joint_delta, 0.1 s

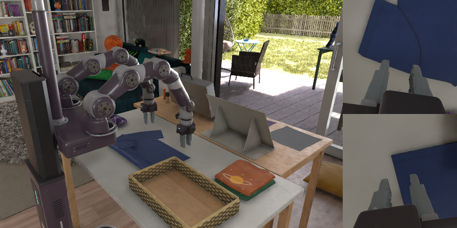R joints 2 54 18 76 0 31 87, 524 -207 880, 0 0 -100, -100 -1 0, 31. L joints -5 59 6 82 0 34 -98, 530 146 892, -1 0 -100, -97 24 1, 33. Torso joints 786. Base. Camera -378 -1197 1602, 58 72 -38, 78 -63 0

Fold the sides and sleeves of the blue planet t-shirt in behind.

R507508500493499499494500 L492554478426499537424500 B500500500
